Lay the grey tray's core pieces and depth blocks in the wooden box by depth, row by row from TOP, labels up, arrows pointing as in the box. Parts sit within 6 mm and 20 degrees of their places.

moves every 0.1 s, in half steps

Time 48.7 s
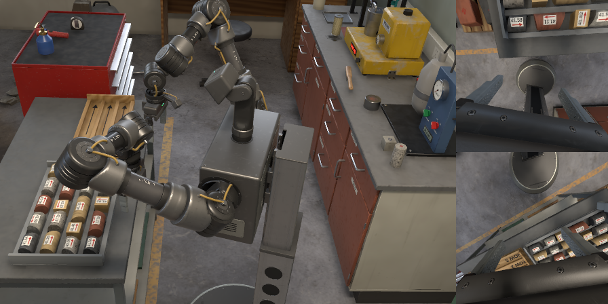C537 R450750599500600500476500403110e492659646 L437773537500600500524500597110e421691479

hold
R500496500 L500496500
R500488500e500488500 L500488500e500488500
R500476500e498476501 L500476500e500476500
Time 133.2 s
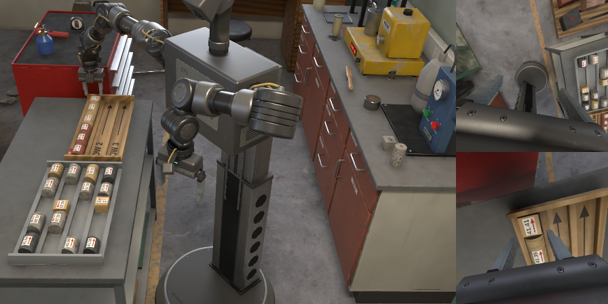C537 R355808750499600500600501503058e392695716 L479725496500600500412500547110e532640467

R488474390
R489488373
R489496365
R489498365
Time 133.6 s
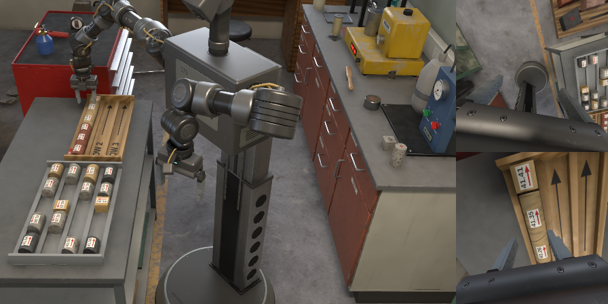C537 R352805723500600500600500504058e396688718 L479725496500600500412500547110e532640467

R490500366
R492500370
R491500364
R491500364
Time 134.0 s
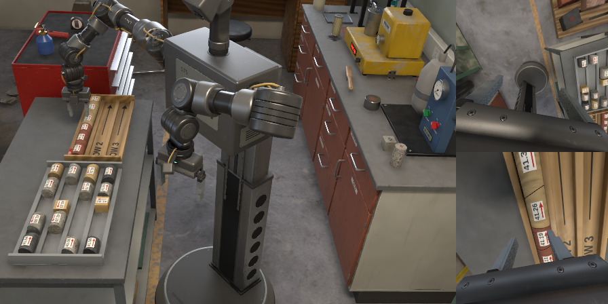C537 R351805695500600500600500504058e392691715 L479725496500600500412500547110e532640467

R492500367
R492500367
R492500367
R490500366501498498500
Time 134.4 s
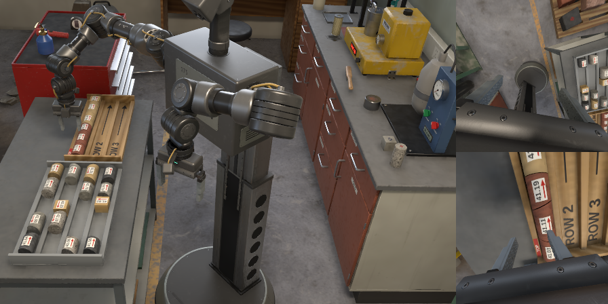C537 R349805669500600500600500504058e383698707 L479725496500600500412500547110e532640467

R492500367
R492500367e446536421
R493502369e449532415
R492502370e449528405
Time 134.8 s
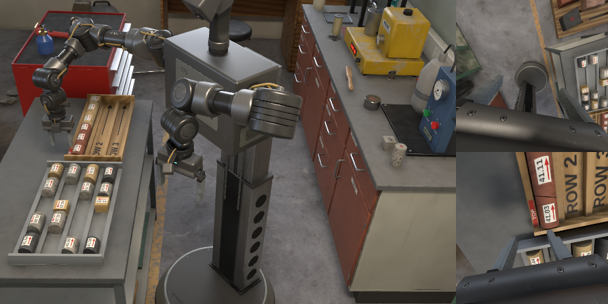C537 R347805642500600500600500504058e373706691 L479725496500600500412500547110e532640467

R492506373e455526402
R492510386
R494518417
R498520446
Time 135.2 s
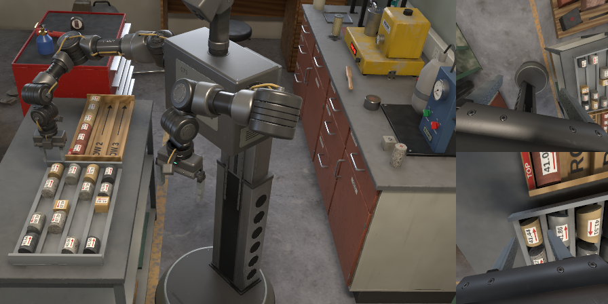C537 R346807621501600501600499504058e365711672 L479725495500600500412500547110e532640467

R500514479
hold
R502500501
hold
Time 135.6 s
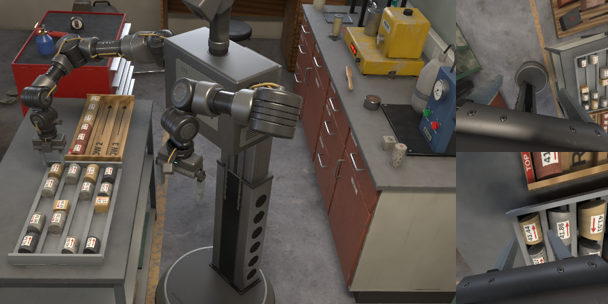C537 R346809619500600500600500504058e364713669 L479725496500600500412500547110e532640467

hold
R497510500
R496524502499500502500
R499540502
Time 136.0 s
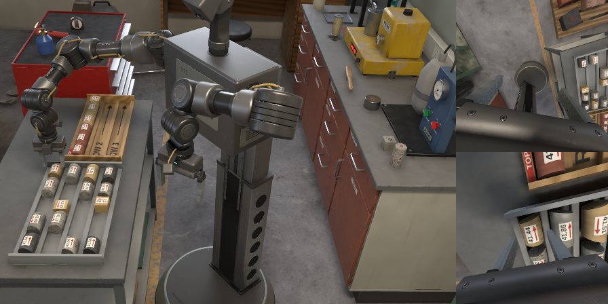C537 R345812619500600500600500504058e365714669 L479725496500600500412500547110e532640467

R499552502
R500550500
R500536500
R500520500
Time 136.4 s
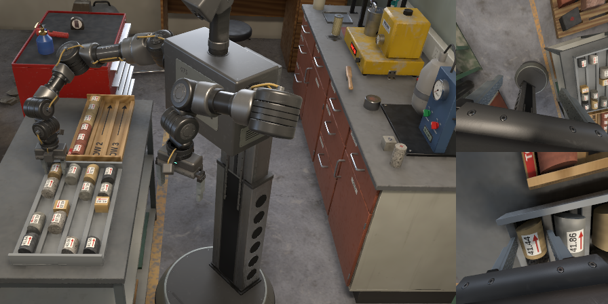C537 R345821619500600500600500505058e365719667 L479725496500600500412500547110e532640467

hold
hold
R500498500500500500472
hold
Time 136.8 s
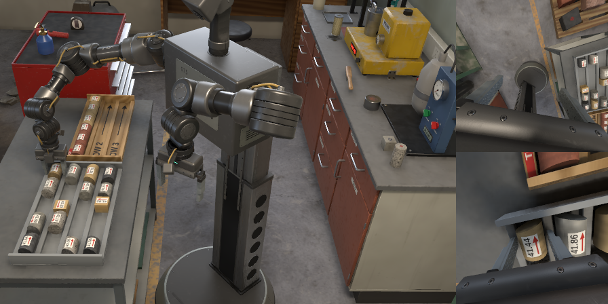C537 R345821619500600500600500505053e365719667 L479725496500600500412500547110e532640467

hold
R500500500
hold
hold
R500474500
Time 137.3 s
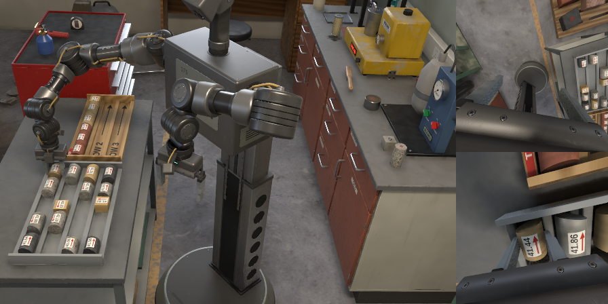C537 R345821619500600500600500505047e365719667 L479725496500600500412500547110e532640467

R500446500
R500416500
R507404504
R526416528
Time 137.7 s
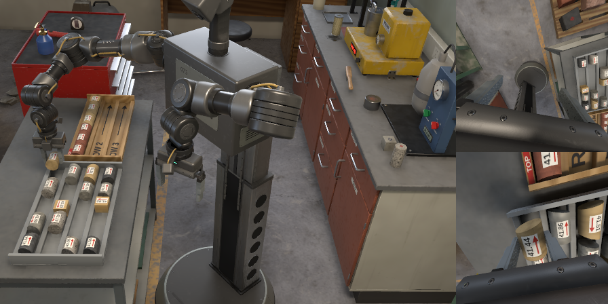C537 R346805620499600500600501505047e365712671 L479725496500600500412500547110e532640467

R550442555e517460567
R569470577e528466581
R577486586
R581496590
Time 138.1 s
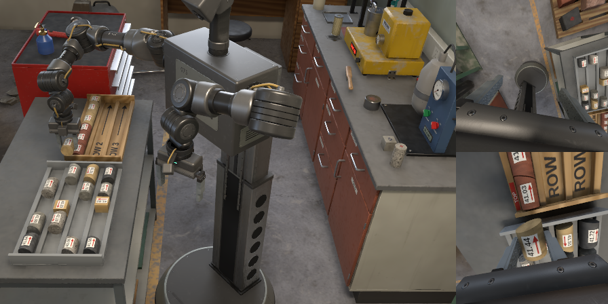C537 R360799635499600500600501504047e370705687 L479725496500600500412500547110e532640467

R581504590
R575512579500502497500
R565520568
R545528549
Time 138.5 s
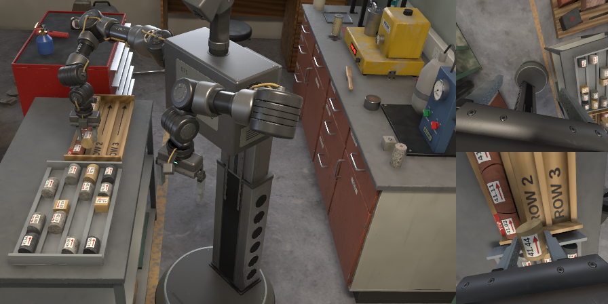C537 R374802651500600500600500504047e379701701 L479725496500600500412500547110e532640467

R525530529500500500500
R509520511
hold
hold
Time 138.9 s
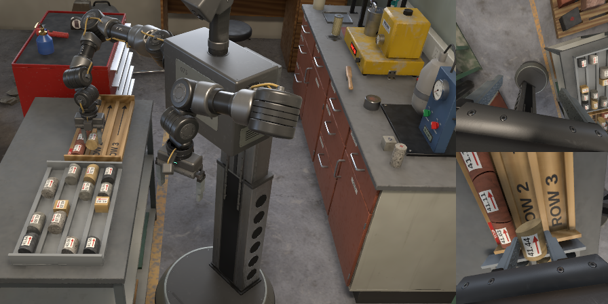C537 R376806653500600500600500504047e381701703 L479725496500600500412500547110e532640467

hold
hold
R502510501
R499522502
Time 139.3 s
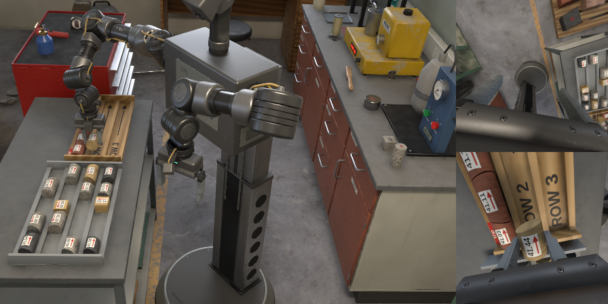C537 R376807653500600500600500504047e381702703 L479725496500600500412500547110e532640467

R500532500
R500536500
R501540498
R501540498
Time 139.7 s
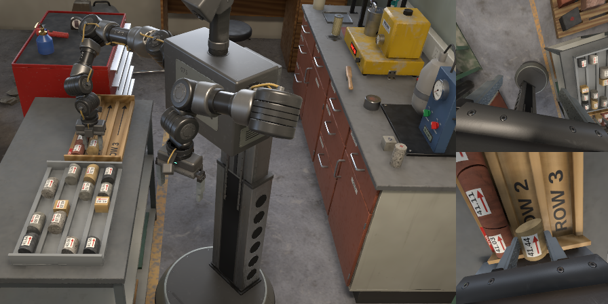C537 R376815653500600500600500504047e379705701 L479725496500600500412500547110e532640467

R501534496
R500528497
R500518497
R501512498
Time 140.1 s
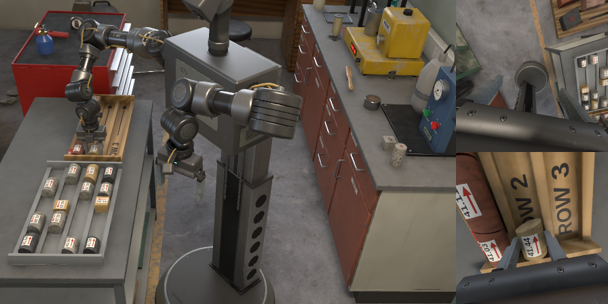C537 R376821652500600500600500504047e378709698 L479725496500600500412500547110e532640467

hold
hold
hold
hold
R500502500500498500512
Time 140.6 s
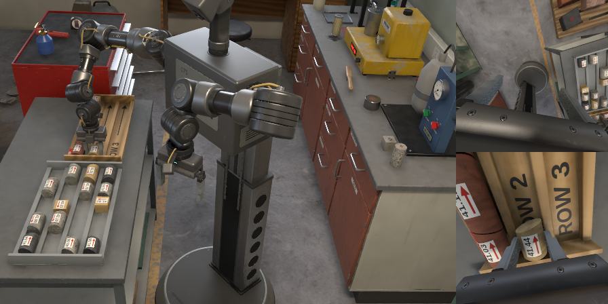C537 R376821652500600500600500504047e378709698 L479725496500600500412500547110e532640467

hold
hold
hold
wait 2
R500480500
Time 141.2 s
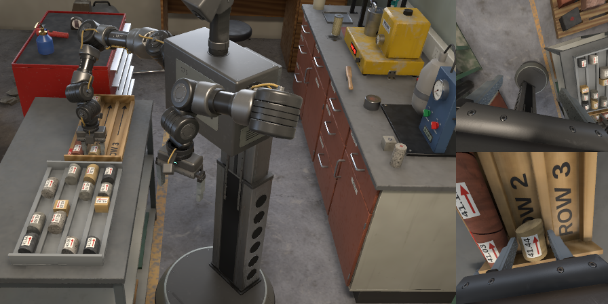C537 R376821652500600500600500504059e378709698 L479725496500600500412500547110e532640467

R500458500
R500436500
R503430500501498498500
R502444491501478498500
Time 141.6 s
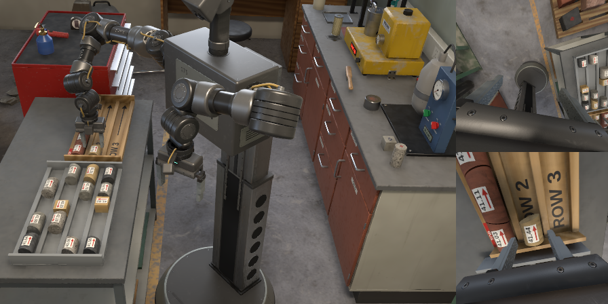C537 R376810652500600500600500505059e380704702 L479725496500600500412500547110e532640467

R503464481500454500500
R502482476500438500500
R502490473500430500500
R505494473500428500500e484506473
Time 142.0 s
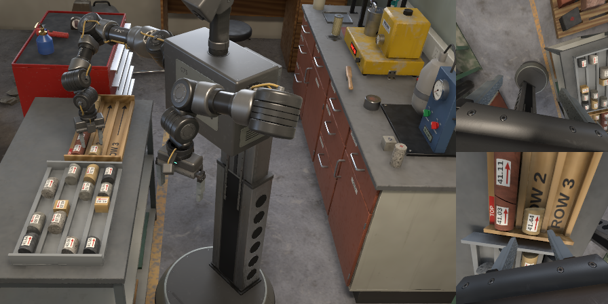C537 R376805648500600500591500542059e379704700 L479725496500600500412500547110e532640467

R505496473500426500500
R503496471500426500500
R505498473500428500500
R503498471500428500500
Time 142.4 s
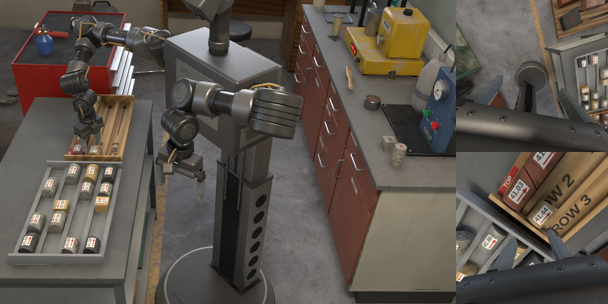C537 R377804642500600500552500585059e375705695 L479725496500600500412500547110e532640467

R505498473500426500500
R503498471500426500500
R503500471500428500500
R503500471500428500500
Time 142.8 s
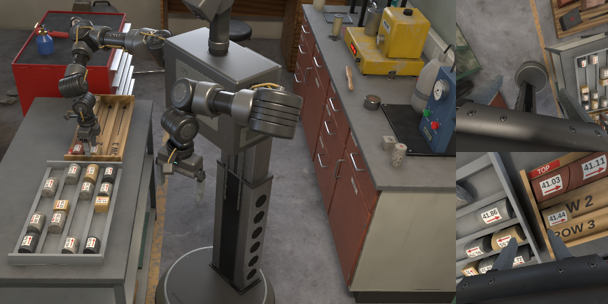C537 R378804636500600500503500600059e373707691 L479725496500600500412500547110e532640467

R505500473500426500500
R503500474499428502500
R503500471499428502500e486504473
R503500471500428500500e485502469
